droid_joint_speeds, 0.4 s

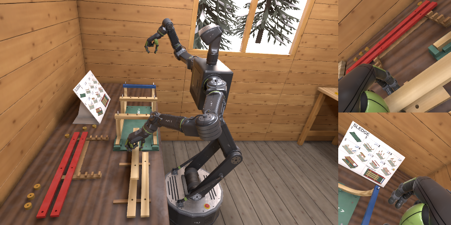R joints 83 77 -28 114 84 -114 38, 360 -403 479, 0 0 -100, 98 -18 0, 34, tips 15 22 125, 24 71 126, 6 72 126, -10 40 66, -22 39 60. L joints 77 71 -101 120 37 -54 70, 453 290 117, 1 0 -100, -100 0 -1, 32, tips 16 -24 124, 23 -70 126, 6 -70 125, -10 -43 56, -22 -42 51. Torso joints 459. Base. Camera 412 1167 831, -12 -87 -48, -99 10 7

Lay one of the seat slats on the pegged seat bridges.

[0.00, 0.00, 0.00, 0.00, 0.00, 0.00, 0.00, 0.64, 0.000, 0.000, 0.000, 0.000, 0.000, 0.000, 0.000, 0.000, 0.000, 0.000, 0.000, 0.000, 0.000, 0.000, 0.000, 0.36, 0.07, 0.28, 0.21, 0.59, -0.42, -0.30, 0.82, 0.000, 0.000, 0.000, 0.000, 0.000, 0.000, 0.000, 0.000, 0.000, 0.000, 0.000, 0.000, 0.000, 0.000, 0.000, 0.000, 0.000, 0.000, 0.000]
